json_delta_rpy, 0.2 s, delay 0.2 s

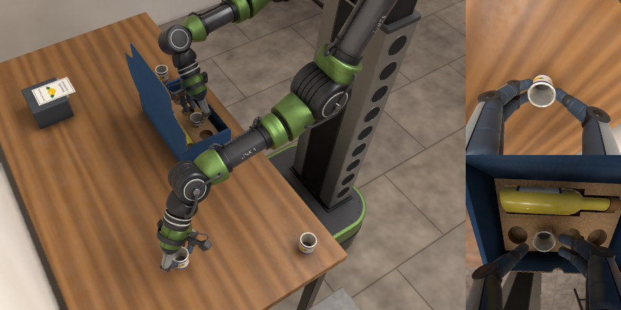R 380 -120 80, 0 0 -100, 13 -99 0, 45, tips 0 -32 146, 12 31 146, -12 31 146. L 637 256 73, 0 0 -100, 87 50 0, 31, tips 0 24 144, 12 -24 146, -12 -25 146. Base. Camera 787 717 1099, -33 -51 -80, -85 53 1

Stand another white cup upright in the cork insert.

{"right": {"position": {"x": 0.2, "y": -0.3, "z": 18.7}}, "left": {"grip": 0.13}}
